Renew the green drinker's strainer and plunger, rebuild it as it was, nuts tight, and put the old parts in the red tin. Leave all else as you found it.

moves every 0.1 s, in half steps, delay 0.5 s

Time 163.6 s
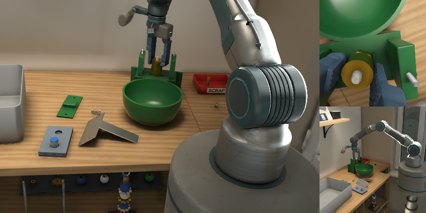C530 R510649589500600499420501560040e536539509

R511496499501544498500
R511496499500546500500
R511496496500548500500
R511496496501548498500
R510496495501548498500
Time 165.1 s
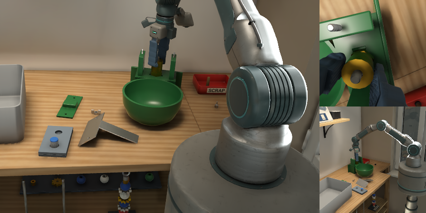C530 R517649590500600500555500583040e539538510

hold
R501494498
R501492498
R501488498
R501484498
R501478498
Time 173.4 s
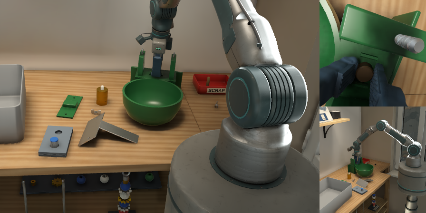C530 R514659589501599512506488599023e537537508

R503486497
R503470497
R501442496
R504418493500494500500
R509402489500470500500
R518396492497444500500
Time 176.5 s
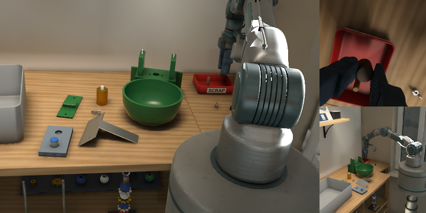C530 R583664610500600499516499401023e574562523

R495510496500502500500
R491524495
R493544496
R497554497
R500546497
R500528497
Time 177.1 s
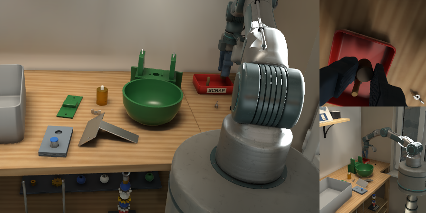C530 R584665610500600499517499401023e574563523

R500512497
R500504497502500501510
R500504497500500500500
hold
hold
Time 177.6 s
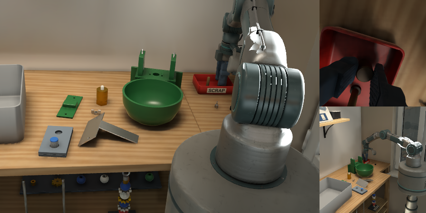C530 R582676610500600499516499401023e573571525

hold
hold
hold
hold
R498496496
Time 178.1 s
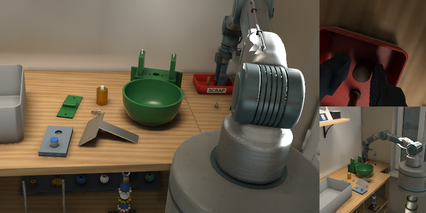C530 R582679610500600499516499401033e573573526

hold
hold
hold
R501482493
R501464490
R499430492
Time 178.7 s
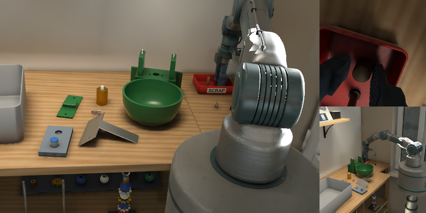C530 R582679610500600499516499401033e573572525

R497402492
R489380488
R482374482
R469374471
R456382459
R438400447
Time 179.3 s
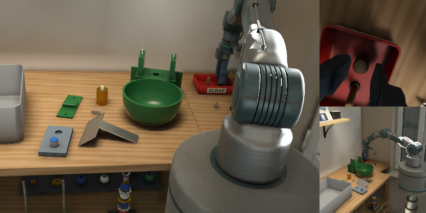C530 R582672609500600500516500401033e573565524

R423420434
R410448423
R404472415
R401498413
R400512414
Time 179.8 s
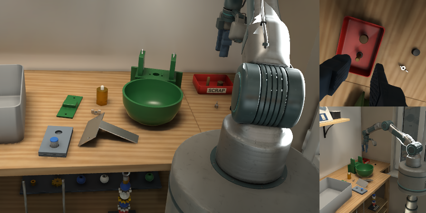C530 R575640603500600500516500401033e569540514

R401522415
R404526415
R404530415
R403530414
R403528414
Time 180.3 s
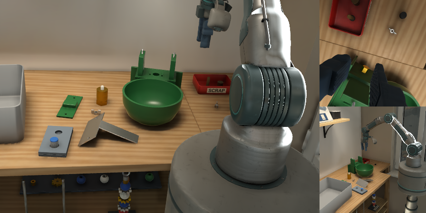C530 R552628583501600500516500401033e558519499

R405528414
R407528415
R406528416
R404528415
R404528415
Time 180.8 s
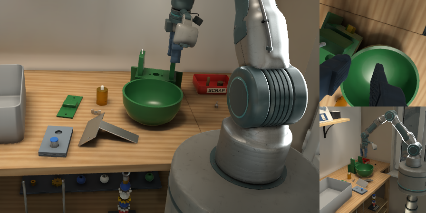C530 R525636561501600500516500401033e545512489

R404528415
R404528415
R404528415
R404530415
R404532415
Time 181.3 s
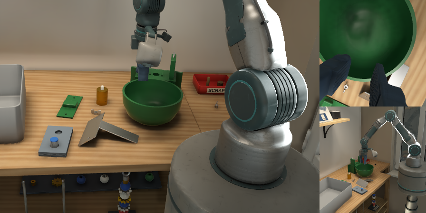C530 R502643540501600500516500401033e531511481

R403532417
R404534418
R406538419
R415544424
R427546435
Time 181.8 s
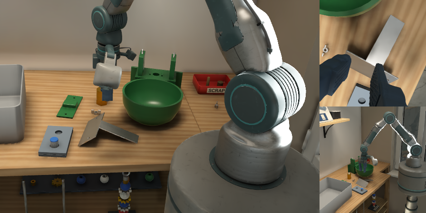C530 R473652515501600500516500401033e515514473

R451540458
R474530478
R491516492
hold
R501498498499500502500
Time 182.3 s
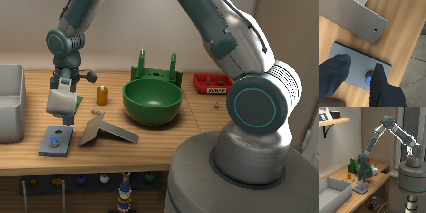C530 R450661496501600500516500401033e497523464

hold
hold
hold
hold
hold
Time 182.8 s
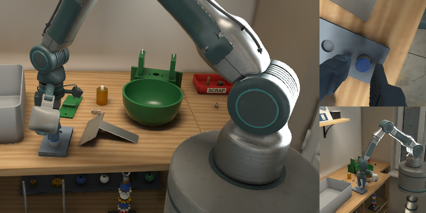C530 R440670488500600500516500401033e491529462

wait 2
R503512500
R503526500
R500532500
R499528502
R502518501
R502504501
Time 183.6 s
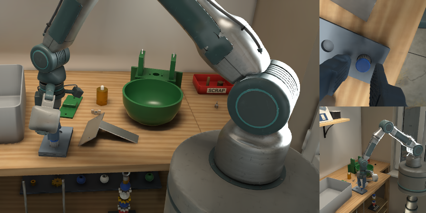C530 R440670488500600500516500401033e491529463

R503498500
R503498500500500500486
R501498498
hold
hold
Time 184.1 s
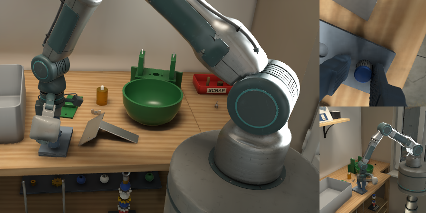C530 R440678489500600499516499401033e488534465

hold
hold
R501498498502500501494
hold
hold
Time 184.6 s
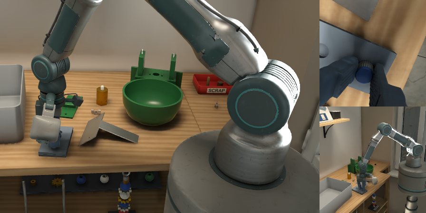C530 R440678489500600499516499401023e488535465

R503486497
R504472501
R515454516
R531440534
R548432557498502499500
R562434575498504499500
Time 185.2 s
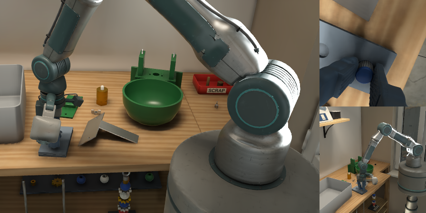C530 R440678489500600500516500401023e488534465

R569438583501504498500
R569442585501506498500
R570444587501506498500
R572446588501506498500
R572448588501508498500
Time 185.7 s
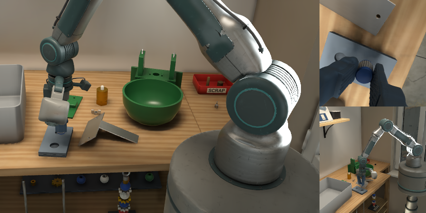C530 R446665497500600500515500401023e496526467

R572448588501508498500
R572450588501508498500
R572448588503508500500
R572450588503506500500
R572452588501506498500
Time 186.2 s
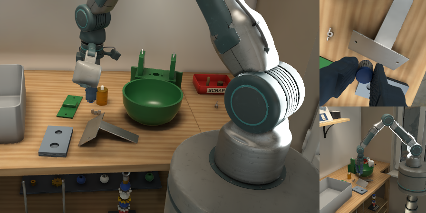C530 R465650520500600499511499401023e512517475

R574458589501508498500
R577464592501508498500
R578478593501506498500
R577496592501506498500
R570530584503506500500
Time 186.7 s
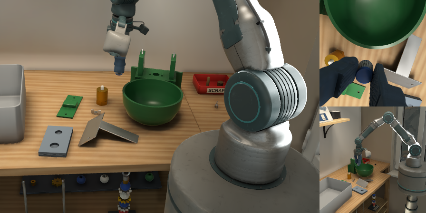C530 R482638542499600499504499400023e526514482

R559558572503506500500
R541580548
R523586525
R509568508
R503540500
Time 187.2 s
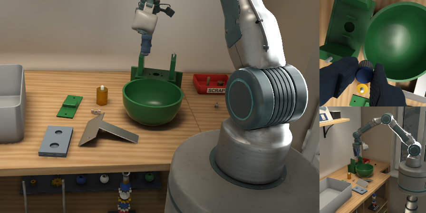C530 R502630568500600499498499400023e536520494

R503516497
hold
hold
hold
R501508498
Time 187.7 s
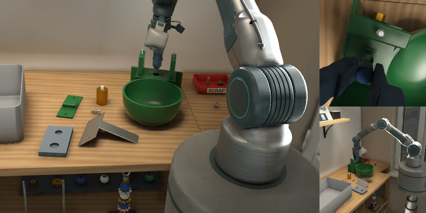C530 R514650583500600499494499400023e538534506

R503518497
R503520497
R501514498
R501508498
hold
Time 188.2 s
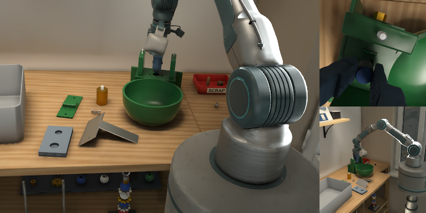C530 R514652583500600500494500400023e538535507

hold
R503496497
hold
hold
hold
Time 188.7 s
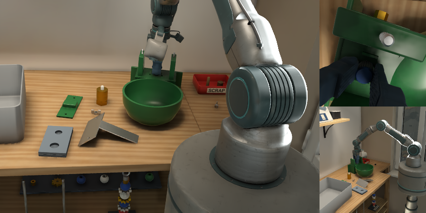C530 R514657583500600500494500400023e537537509

R503496497
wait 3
R500502497
R500506497
R500506497
R503506497
hold
R501500498500500500510
hold
R501500498
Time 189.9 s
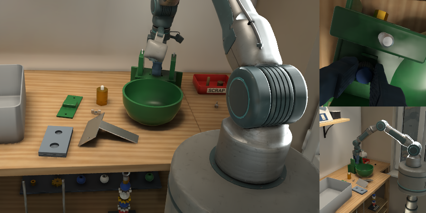C530 R514658583500600500494500400023e537538509

hold
hold
hold
R502488494
R501472493
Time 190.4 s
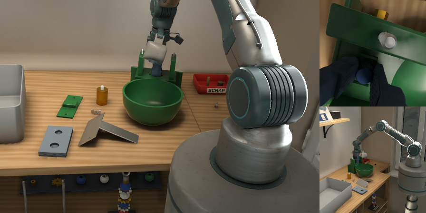C530 R514659583500600499494499400023e537538509

R499440492
R497416492
R489402491
R479402487500500500516
R457412479
R437432472
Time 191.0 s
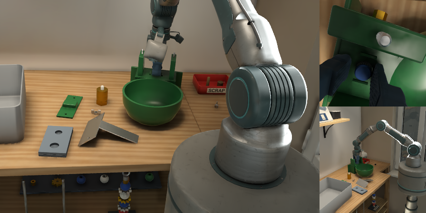C530 R514656582500600499494499400033e537537508

R421466464
R413498460
R412524459
R416538460
R420548461
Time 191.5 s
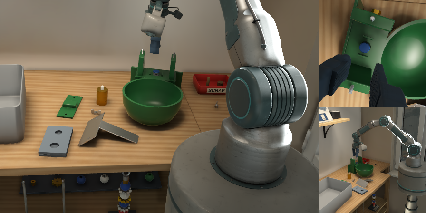C530 R508633579500600500494500400037e537525499

R425554465
R431564467
R441572470
R457578476
R472576484
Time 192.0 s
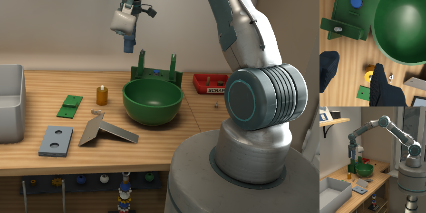C530 R485634570501600500494500400049e525526495

R487558491
R497536495
R501514496
hold
R501496498
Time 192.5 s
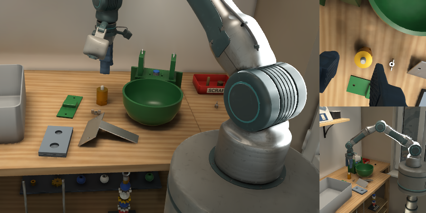C530 R468653562501600500494500400049e513536496

hold
R501500498
R503508497
R504518498
R503534500
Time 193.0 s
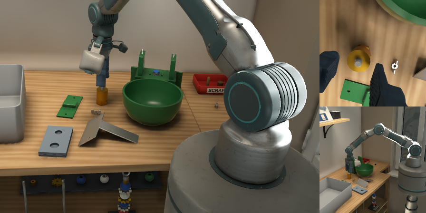C530 R466662561500600500494500400049e511542498

R502544501
R502538501
R503526500
R503512500
R503504500
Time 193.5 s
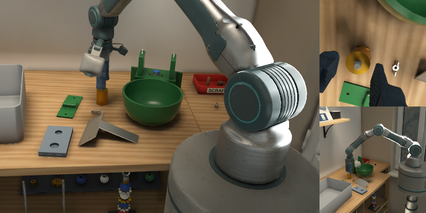C530 R466665561500600500494500400049e510543499

hold
hold
R501496498500500500482
hold
hold
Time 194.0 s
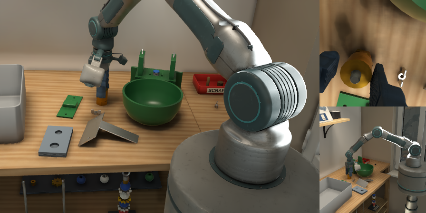C530 R466674562500600500494500400049e509549501

R503496497
hold
hold
hold
R503480497
R503460497500502500500
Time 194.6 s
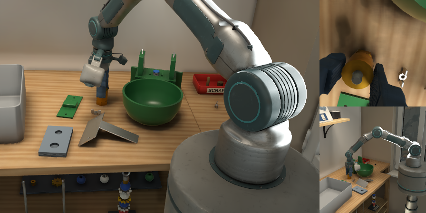C530 R466674562500600500494500400040e509550502

R504428501502506501500
R510404503502514501500
R519388508500524500500
R528388511500532500500
R537392516500538500500
R547396519500542500500
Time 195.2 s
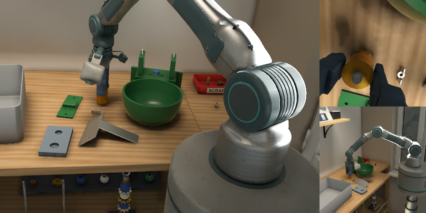C530 R466672562500600499494499400040e510547501

R559404527500546500500
R566412530500548500500
R576422534500546500500
R584432538500546500500
R591452541500546500500
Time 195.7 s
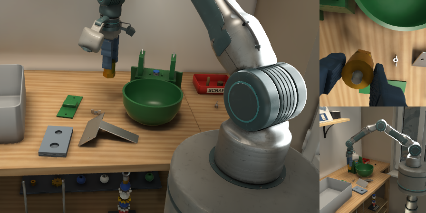C530 R472644565500600500470500405040e517532495

R593478543501544498500
R581524538501540498500
R563566528501534498500
R539592515501524498500
R519592506501516498500
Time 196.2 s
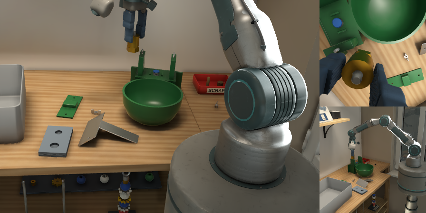C530 R490622574499600500432499427040e530523494

R507570498
R503542497
R503516497
hold
hold
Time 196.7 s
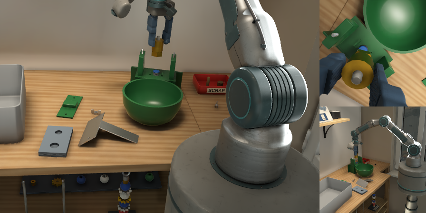C530 R509632583499600500411499454040e537527501

hold
R501502496
R501510496
R501514496
R501514498
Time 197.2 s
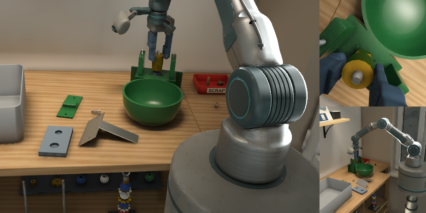C530 R510644584500600500410500457040e536532505

R501512498
R501510498
hold
hold
R503500497500500500510
hold
